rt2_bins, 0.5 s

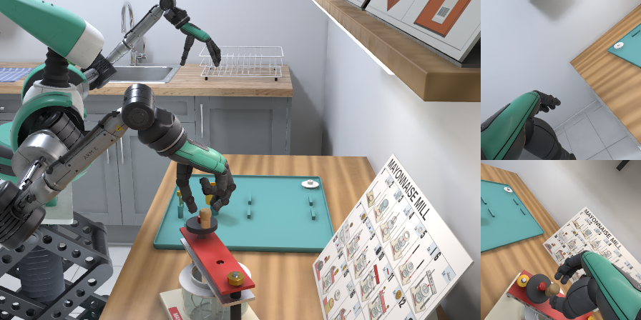R 306 -588 228, 2 3 -100, 100 9 2, 26, tips 15 26 125, 23 68 125, 6 67 125, -10 40 64, -21 39 59. L 529 395 294, 0 1 -100, -94 34 0, 96, tips 15 12 123, 21 -106 124, 4 -106 125, -13 -107 122, -28 -104 102. Base. Camera 106 -1458 640, 28 90 -35, 96 -29 0

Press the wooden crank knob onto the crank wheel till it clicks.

0 129 128 110 128 128 128 185 128 128 128 128 128 128 128 128 128 128 128 129 128 128 128 128 128 128 128 128 128 0 128 128 128 128 128 128 128 128 128 128 128 128 128 128 128 128 128 128
